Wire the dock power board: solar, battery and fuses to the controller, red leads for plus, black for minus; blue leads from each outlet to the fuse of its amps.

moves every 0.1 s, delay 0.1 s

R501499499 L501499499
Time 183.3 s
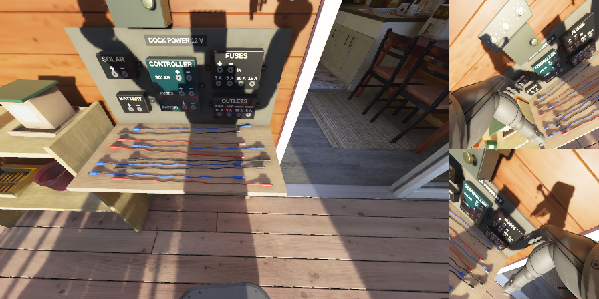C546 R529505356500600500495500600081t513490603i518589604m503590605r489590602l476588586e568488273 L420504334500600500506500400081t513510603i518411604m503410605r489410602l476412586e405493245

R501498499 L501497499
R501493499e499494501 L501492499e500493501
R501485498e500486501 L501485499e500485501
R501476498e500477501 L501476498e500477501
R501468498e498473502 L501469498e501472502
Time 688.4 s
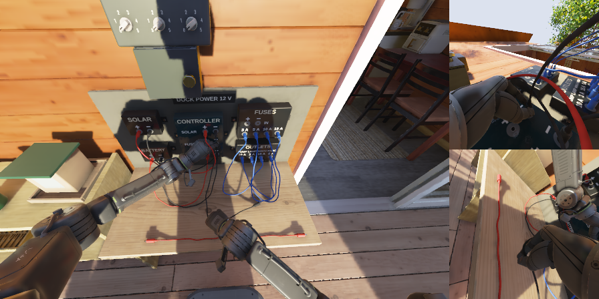C546 R495655303513597521422497563000t510534604i514540604m506538553r491536547l481535543e567631239 L492618369562531572450586506001t515471605i513452606m506462552r491464547l482465542e413601282

R484502500498495498500
R479503501497494498500
R476504502496493497500
R474504503496492497500
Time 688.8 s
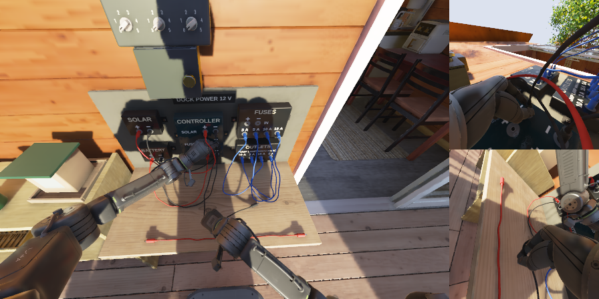C546 R490656303514597519419500559000t510534604i514540604m506538553r491536547l481535543e562631243 L492618369562531572450586506001t515471605i513452606m506462552r491464547l482465542e413601282

R475504504496492497500
R477504504497493498500e485498524
R481503504497494498500e491497525
R486503503497495499500e496496524
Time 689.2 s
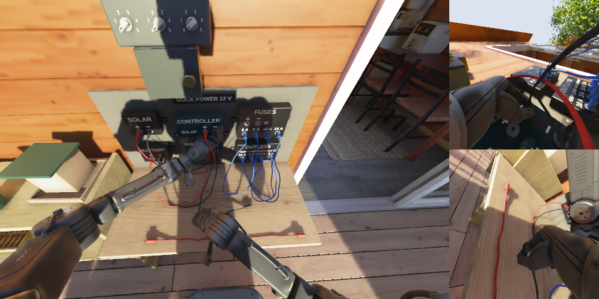C546 R483657304515597517415504553000t510534604i514540604m506538553r491536547l481535543e558631247 L492618369562531572450586506001t515471605i513452606m506462552r491464547l482465542e413601282

R490502502498496499500e499496521
R494501501e501497517
R497501500e502498512
Re501499506
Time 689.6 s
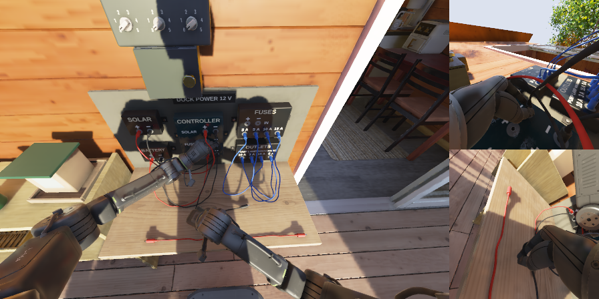C546 R479658305516598515413507549000t509534604i514540604m506538553r491536547l481535543e557630254 L492618369562531572450586506001t515471605i513452607m506462552r491464547l482465542e413601282

hold
hold
R500501500e501498505
R499502501t504506498i501496498m500499502r500500501l500500501e503497508
R499503502t503489501i499514502m500500505r500499503l501498504e504496511
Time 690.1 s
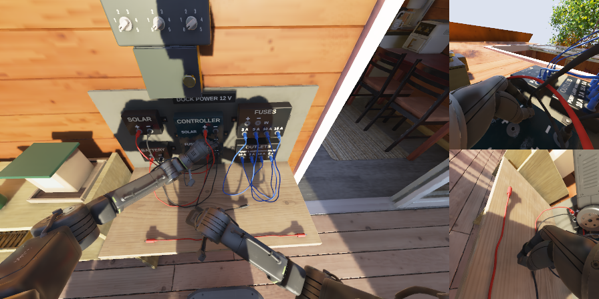C546 R479658305516598515413507549000t509534604i514540604m506538553r491536547l481535543e557629255 L492618369562531572450586506001t515471605i513452606m506462552r491464547l482465542e413601282

R498504503t503478501i498526501m500498507r501497506l501499504e503496512
R499504503t501478500i498527500m499499507r501498506l501498505e502497510
R499504502t500485500i499517499r500499504
Ri500506499r500500503
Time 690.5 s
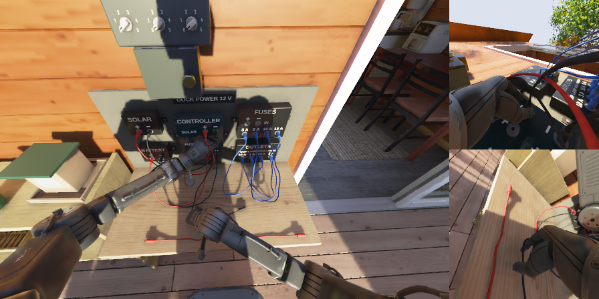C546 R478659306516598515413507549024t512515605i513565606m505536561r492534553l482533548e559628259 L492618369562531572450586506001t515471605i513452606m506462552r491464547l482465542e413601282

R500501501i500501500l500500502
Rl500500501
hold
hold
hold
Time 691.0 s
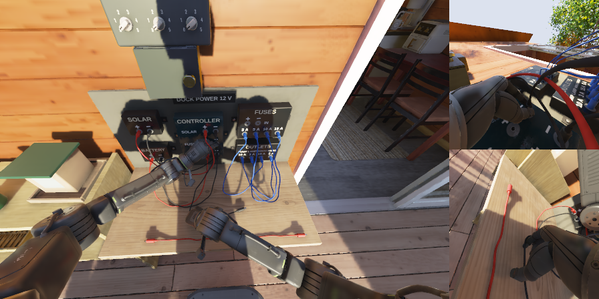C546 R478660307516598515413507549029t512510605i512568605m505536562r492534555l482533550e559628259 L492618369562531572450586506001t515471605i513452606m506462552r491464547l482465542e413601282

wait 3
R500499499e494503492
Re485507477
Re474509462
Re465509453
R501499499t500504500i500496500e464506455
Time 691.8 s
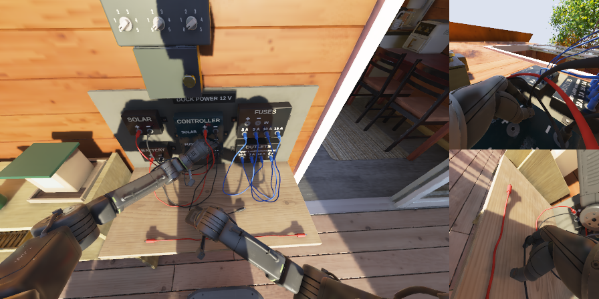C546 R478660307516598515413507548029t512510605i512568605m505536562r492534555l482533550e555630254 L492618369562531572450586506001t515471605i513452606m506462552r491464547l482465542e413601282

R502497500t500509500i500490500
R504492501t500502500i500498500e490500490
R508482504t501508499i501493499m500500499r500500499l500500499e504499509
R514475506502501499500t500503500i500496500m500500501r499500500l501500500e516498521
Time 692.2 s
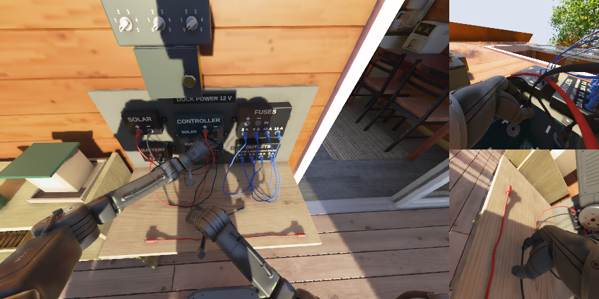C546 R478659307516598515413507548021t512516605i513562605m505536562r492534555l482533550e547631244 L492618369562531572450586506001t515471605i513452606m506462552r491464547l482465542e413601282

R524473510505504497500t501505500e522498519
R535478512509507494500t500501500i499500500r500500501l500500501e506501490
R545486513512510492500t501508498i501493498m500501499r500500499l500500499e505503478
R550493514514512490500t500501500i500499500m500501500r501500500l500501500e509503473
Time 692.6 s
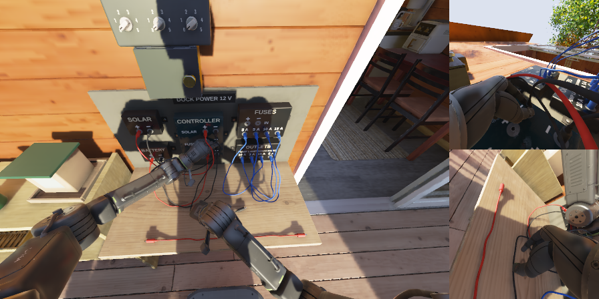C546 R485651310519596520415506552015t513520605i513559605m505536563r491534556l482533550e551631245 L492618369562531572450586506001t515471605i513452606m506462552r491464547l482465542e413601282

R553499514516514488500t500505499i500495499m500500499r500500499
R552503516517514488500t500509498i501491498m500500497r500500498l500500498
R550507517517514488500t500499500i500502500m501500500r500500499l500499500
R546511517517514488500i499504501m500500502r500500501
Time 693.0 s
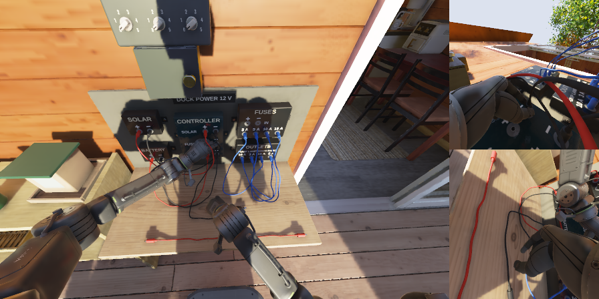C546 R499650315531590529423507563006t513526603i513553604m505536561r492534554l482533549e556632240 L492618369562531572450586506001t515471605i513452607m506462552r491464547l482465542e413601282

R539513516517515488500m500500502l500500501
R530513513517514488500
R520510509515512490500
R512507506512509492500
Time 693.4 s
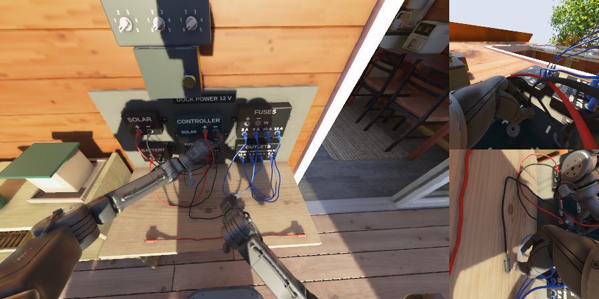C546 R512653320547580538434503575011t513523604i513557605m505536562r492534555l482533550e560632236 L492618369562531572450586506001t515471605i513452606m506462552r491464547l482465542e413601282

hold
R503501501
hold
hold
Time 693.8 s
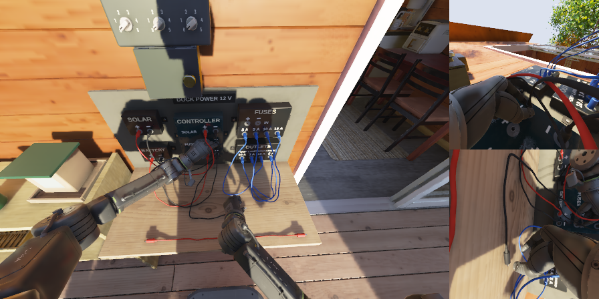C546 R516655322555572541440500580012t513523604i513557605m505536562r492534555l482533550e560632234 L492618369562531572450586506001t515471605i513452607m506462552r491464547l482465542e413601282

hold
R500504499502506501500
R500509499504513502500
R500514499505518502500
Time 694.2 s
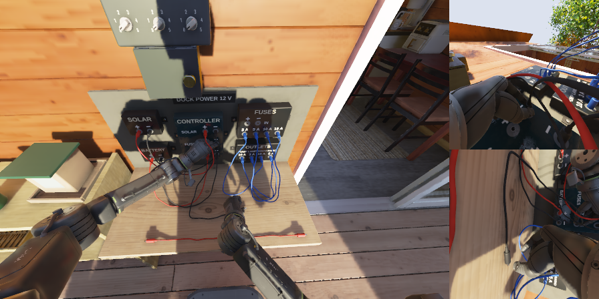C546 R516655322556572541442499581012t513523604i513557605m505536562r492534555l482533550e559632234 L492618369562531572450586506001t515471605i513452606m506462552r491464547l482465542e413601282

R500517499505519502500
R501518499504514502500
R501517499
R501512500501504501500
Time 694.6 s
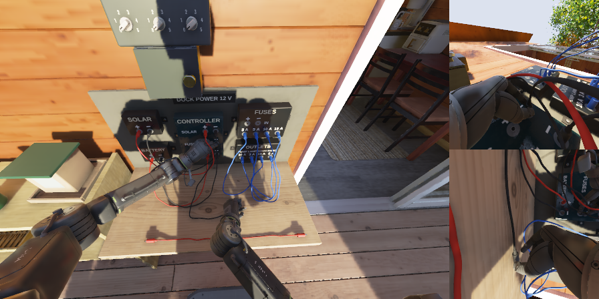C546 R516661321561571534458493591012t513523604i513557605m505536562r492534555l482533550e552632232 L492618369562531572450586506001t515471605i513452607m506462552r491464547l482465542e413601282

hold
hold
hold
Rt502499501
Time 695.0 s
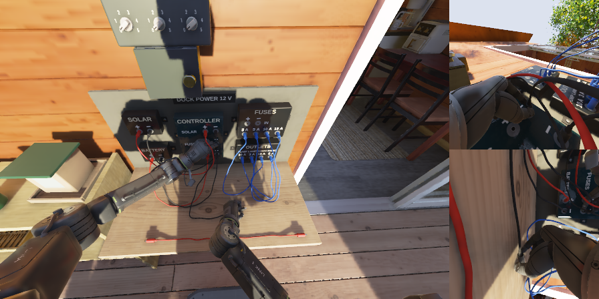C546 R516663321562572533460493591012t511522604i513557605m505536562r492534555l482533550e551632232 L492618369562531572450586506001t515471605i513452607m506462552r491464547l482465542e413601282

Rt503499501
Rt502502501i500498501
R502501500t502505500i500496500
Rt502505500i500495500
R502500500t503506500i501494500
Rt503506500i501495500
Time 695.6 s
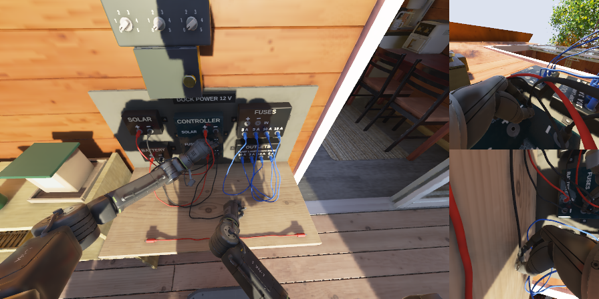C546 R516663322562572532460493591008t510525605i513554605m505536562r492534555l482533550e551632232 L492618369562531572450586506001t515471605i513452607m506462552r491464547l482465542e413601282

Rt503506500i501494500
Rt502502499i500496499
Rt503509497i502490496m500500499r500500499
Rt503517494i503483493m500500497r500500498l501500498
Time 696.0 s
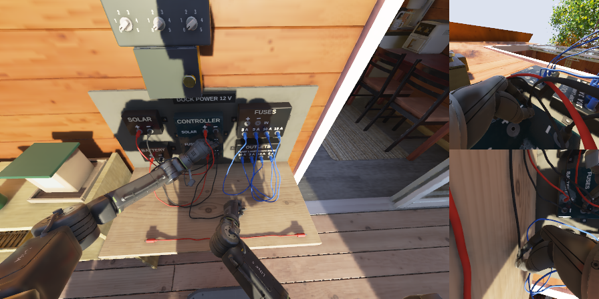C546 R516663322562572533460493591003t511528605i513550606m505536562r492534555l482533550e551632232 L492618369562531572450586506001t515471605i513452607m506462552r491464547l482465542e413601282

Rt504520492i503482492r500500497
Rt504521491i504480491m500500497
Rt503517494i503483493m500500497r500500498l501500498
Rt503515495i503485494r500500498
